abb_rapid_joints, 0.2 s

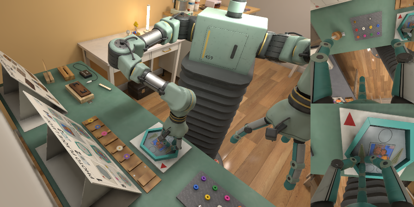R joints 86 21 -104 105 -125 91 12, 445 -52 35, 0 0 -100, -69 -73 0, 11, tips 0 -14 146, 12 7 147, -11 6 146. L joints 112 33 -99 81 -112 118 -83, 556 212 290, 0 0 -100, 0 -100 0, 142, tips 0 82 147, 71 -41 147, -71 -41 147. Torso joints 401. Base. Camera 948 60 654, -72 -29 -63, -43 90 8
T_ROB_R: MoveAbsJ [86.0,20.7,-103.9,105.1,-125.0,91.0,12.2], vmax, fine, tool0;
T_ROB_R: g_MoveTo 11.4;
T_ROB_R: Set_thumb [0.0,-14.1,146.4];
T_ROB_R: Set_index [11.9,7.4,146.5];
T_ROB_R: Set_middle [-11.4,6.3,146.2];
T_ROB_L: MoveAbsJ [112.0,33.3,-99.2,80.7,-112.3,118.0,-82.9], vmax, fine, tool0;
T_ROB_L: g_MoveTo 142.1;
T_ROB_L: Set_thumb [0.0,82.0,146.6];
T_ROB_L: Set_index [71.1,-41.0,146.5];
T_ROB_L: Set_middle [-71.1,-41.1,146.5];
Set_torso [401.3];
Set_base [0.0,0.0,0.0];

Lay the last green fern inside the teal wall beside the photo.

T_ROB_R: MoveAbsJ [85.5,20.6,-104.1,104.7,-125.3,90.6,12.3], vmax, fine, tool0;
T_ROB_R: g_MoveTo 0.0;
T_ROB_R: Set_thumb [0.0,-10.2,144.6];
T_ROB_R: Set_index [7.4,4.1,143.9];
T_ROB_R: Set_middle [-7.5,4.0,144.0];
T_ROB_L: MoveAbsJ [112.0,33.4,-99.2,80.8,-112.3,118.0,-82.9], vmax, fine, tool0;
Set_base [0.1,0.2,0.0];
